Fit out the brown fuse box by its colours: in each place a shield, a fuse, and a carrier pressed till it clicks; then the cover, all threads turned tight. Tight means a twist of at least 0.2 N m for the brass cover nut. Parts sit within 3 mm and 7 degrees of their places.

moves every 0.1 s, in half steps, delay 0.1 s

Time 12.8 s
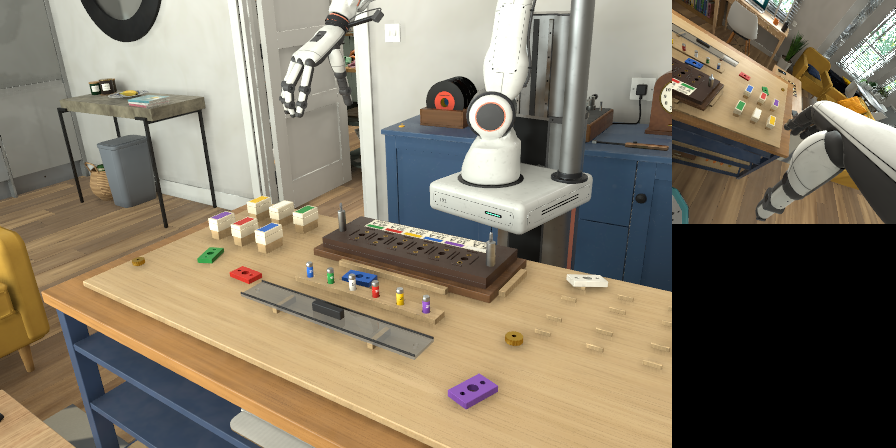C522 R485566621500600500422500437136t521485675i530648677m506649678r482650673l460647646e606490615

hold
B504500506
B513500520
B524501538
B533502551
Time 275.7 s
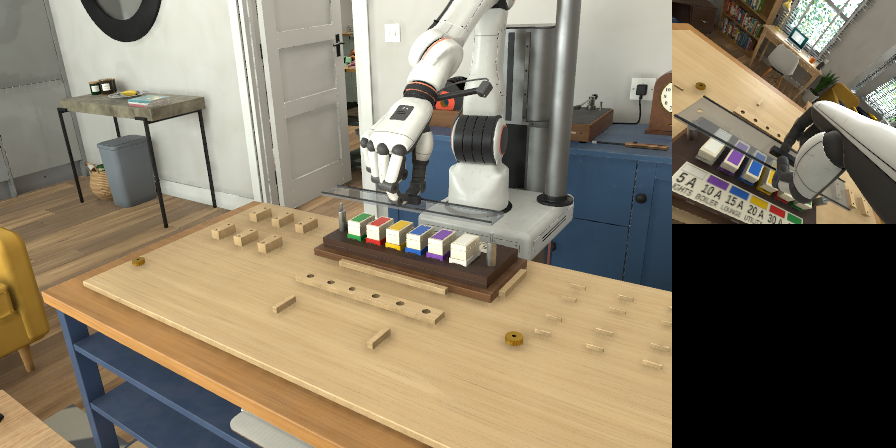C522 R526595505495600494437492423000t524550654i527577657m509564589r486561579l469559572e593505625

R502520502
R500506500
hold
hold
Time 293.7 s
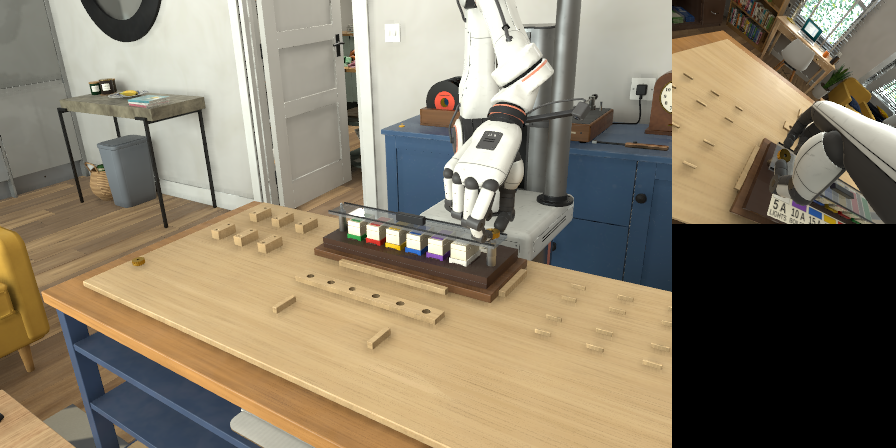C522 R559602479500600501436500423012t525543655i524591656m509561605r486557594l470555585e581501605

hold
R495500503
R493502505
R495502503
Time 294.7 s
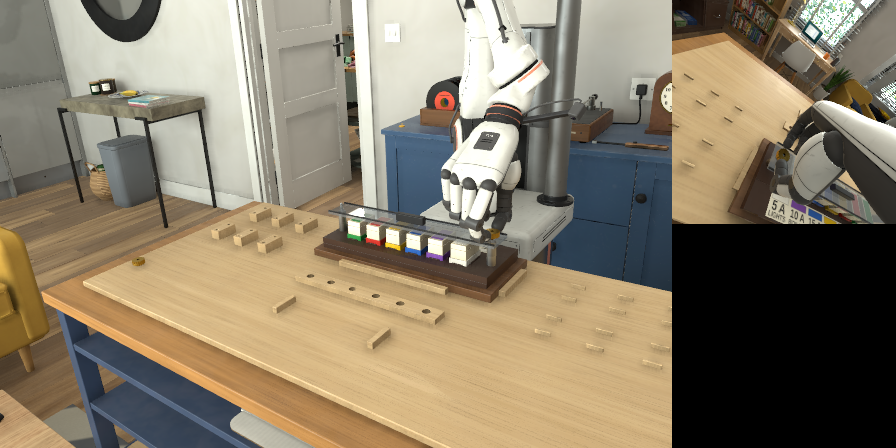C522 R559603480500600500436500423009t524544655i525588657m509561605r486557594l470555585e581501605

Ri500494499
Rt500502499i500498499
Rt501506497i501495497m500500498r500500497l500500498
Rt501510496i502492495m500499495r500500496l501500496
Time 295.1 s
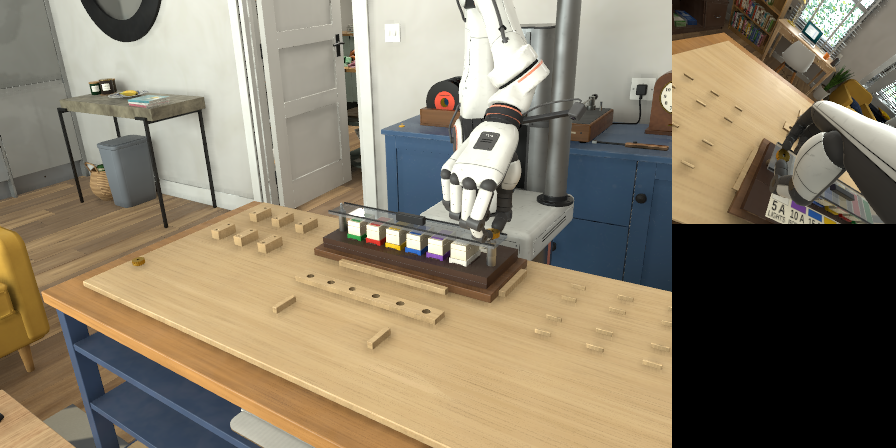C522 R559603480500600500436500424008t525543654i525585657m509561604r486557593l470555584e581501605

R500500502500504500500t501510496i502491495r500500496l501501496
R500498502500534500500t501511497i502490496m500500495r500500496l501501496
R499498504500564500500t501510497m500500495r500500496l501501496
R501498504500582500500m500500496r500501496
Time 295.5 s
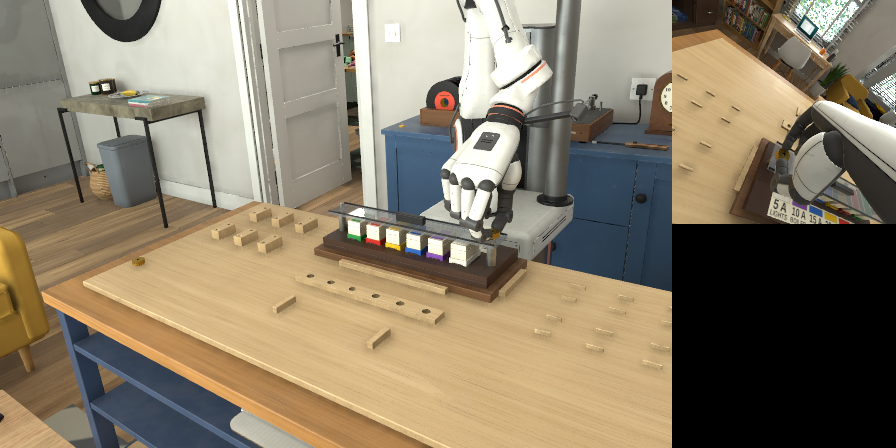C522 R559603480501600500419500442006t524545654i526584656m509561597r486557587l470557578e581501600

R502498502500592500500m500500496r500501496l500501497
R502500502502598502500m500500496r500501496l500501497
R504500503502604500500
R504500503502608500500t502510496m500501497r499501497l500501497
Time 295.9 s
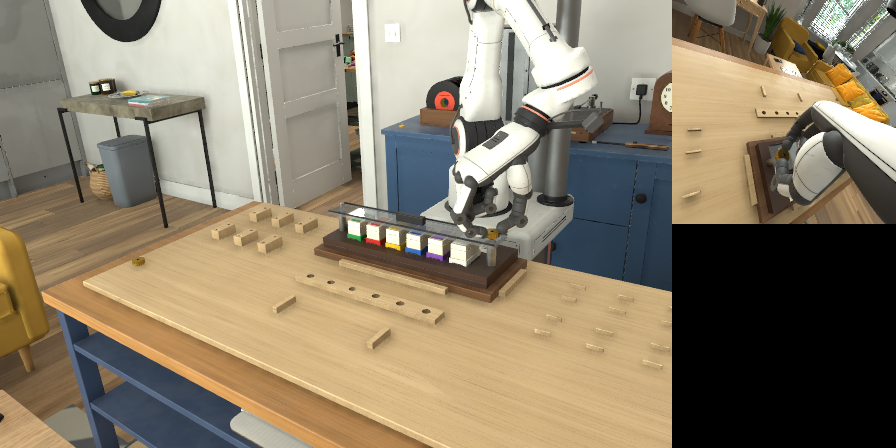C522 R559603480500600499400500501006t524545655i526584657m509561593r486558583l470558575e583504580

R504500501502610500500
R504500501502610498500m500502498r499502498l500501498
R504500501502610498500
R504500499502608498500
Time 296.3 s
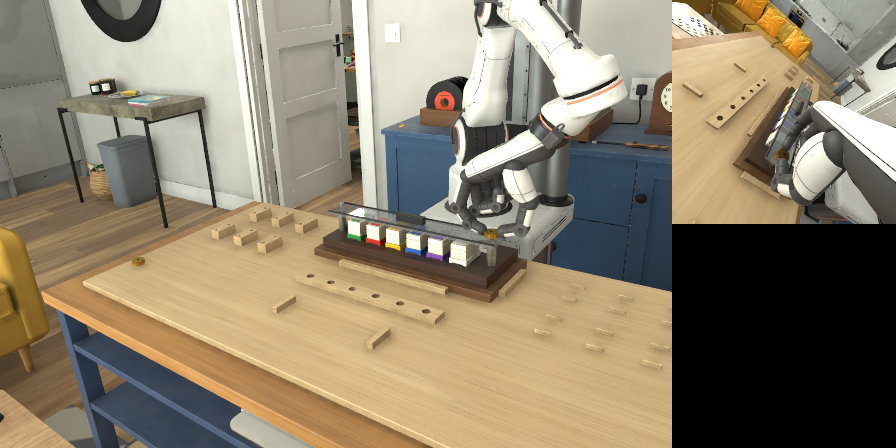C522 R560603481499600499441500581007t524545655i526584657m509563590r486560580l469559572e581513558

R504500499500610498500m500501499r500502499
R504500499500610498500
R502500498501606496500
R502500498499600496500t502508497i501492496
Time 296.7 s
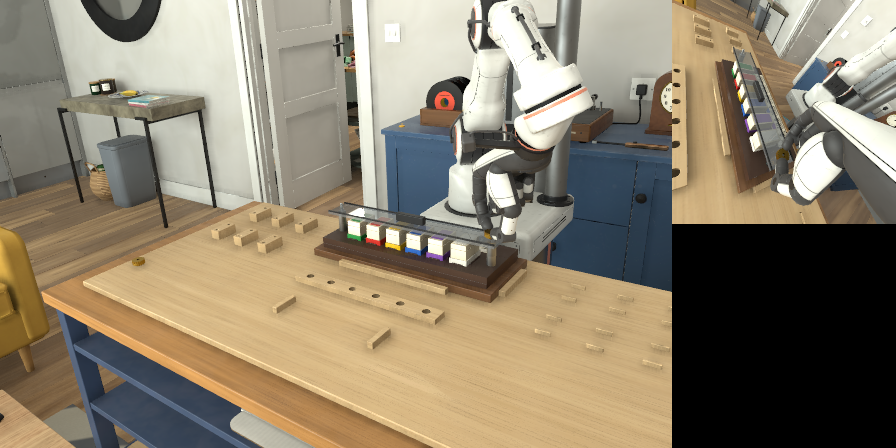C522 R560603480498600500508500600008t524545654i526585657m509564589r486561580l469559572e573521547

R500500498498594498500t500503499i500497499
R500498498498588498500t500499500i500501500r500499500
R500498500498554498500i500501500
R500496502498484498500t500498500i500501500
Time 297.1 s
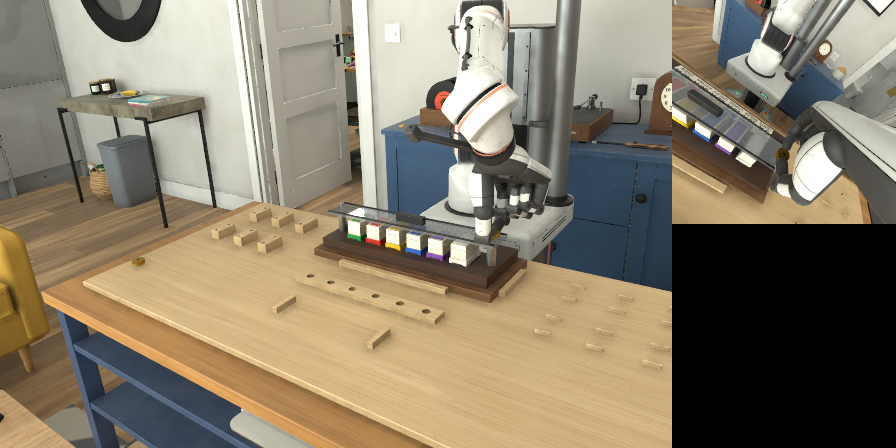C522 R560603479499600501569500572010t524544654i526586657m509564589r486561580l469559572e567520550

R499496504498430498500t500498500i500502500
R501496504498408500500t500496500i500503499r500501500
R499496506500402500500
R499496508502398502500t500499500i500502499
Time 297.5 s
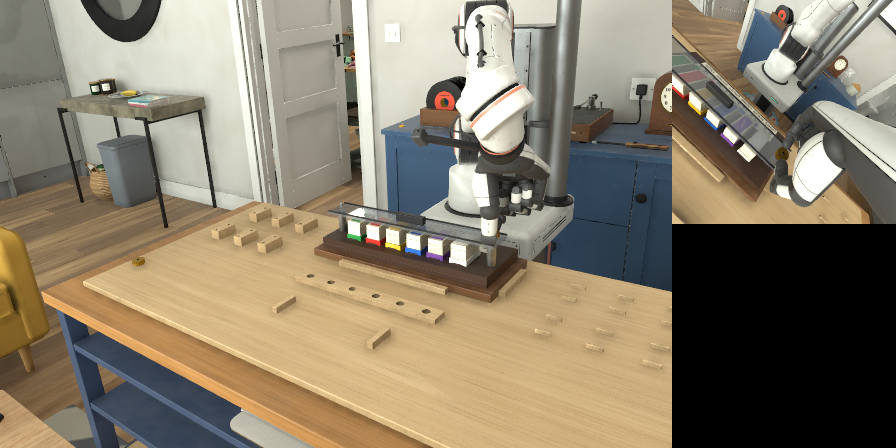C522 R561603479501600499526501597014t524541654i526589657m509564589r486561580l469559572e573520548

R497496506502394502500t500501500m500499503r500499502l500499502
R499496506502388502500t500502500i499501500m500498509l500498505
R497496506502388502500m500497511r500497509l501496505
R495496505499388504500m500499510r500499506l501499505
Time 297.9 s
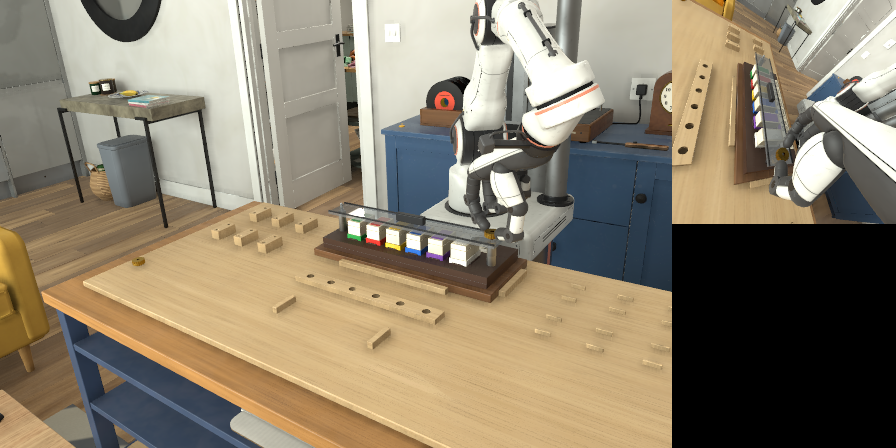C522 R560603480501600500449501586014t524541654i525591656m509562596r486560582l469557575e581513557

R493494503499388504500m499500507r500499504l501499504
R495494503500390502500r500500503
R496496501500390502500m500501502l500500502
R498496502498392502500r500500503l501500502
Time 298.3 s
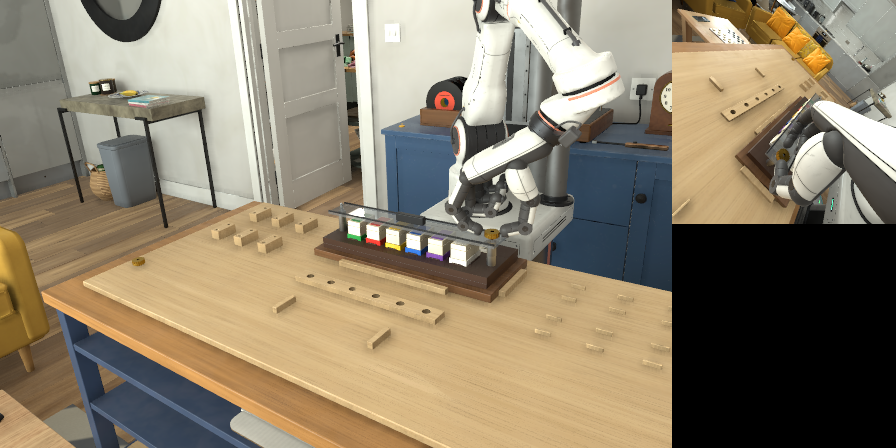C522 R559603480501600501401501510013t525542654i525591656m509561604r486558590l469556581e583504579

R498496502498396502500r499500503l501500502
R498498502498406502500t500505500i500496500m500500501r500499503l501500503
R498498502498414500500
R498498502498422500500t500499500i501496500
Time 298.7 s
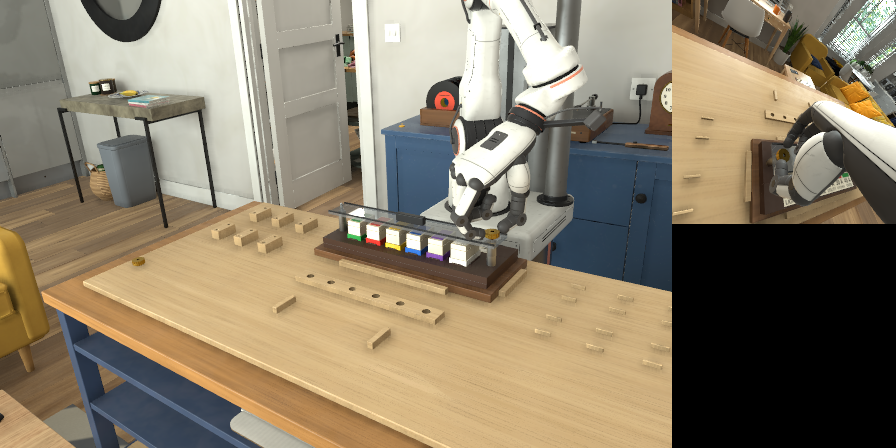C522 R559603480500600502414501448010t525544654i525589656m509562605r486558593l470555584e581501599

R495498503496466501500i500495500l500500501
R495498503496528501500t500499500i499500500
R500498502498568500500t500504499i500497499m500500498r500500499l500500499
R502500502500586500500t500508497i501494496m500499495r500500496l501500496
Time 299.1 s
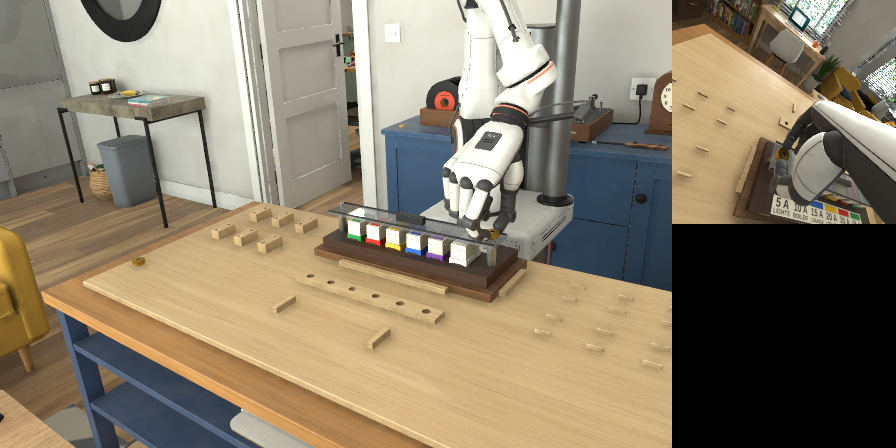C522 R559603480501600500418501443010t525543654i525587657m509562605r486557593l470555585e581501598

R502500502500596502500t501510496i502491495l501501496
R502500502502604502500m500500495r500500496l501501496
R502498502502606500500t502510497i502491497m500500495r500500496l501501496
R502500500504608501500i501491497m500500496r499500496
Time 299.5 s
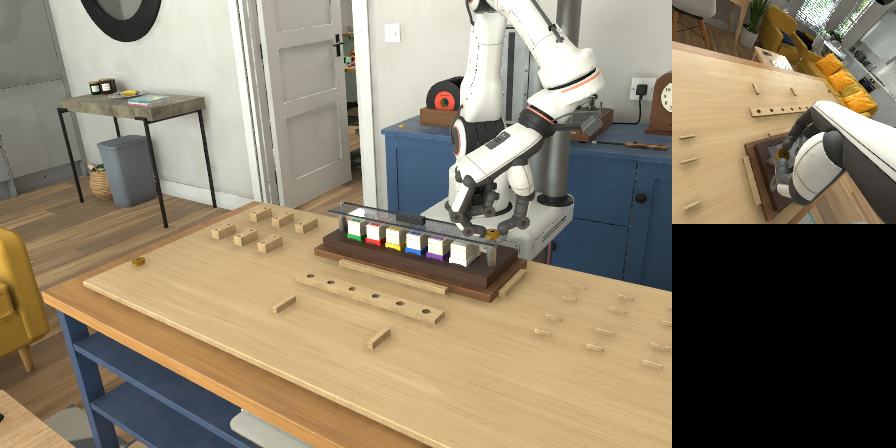C522 R559603481500600498403501523007t524545654i526586656m509561598r486557588l470557579e583505577

R504500501504608499500t502510497m500500496r499501496l500501497
R504502501502610498500t501511496i501490496m500500496r500501496l500501497
R502502500502610498500m500500496r500501496l500501497
R502502498502610498500m500501496r500501497l500501497
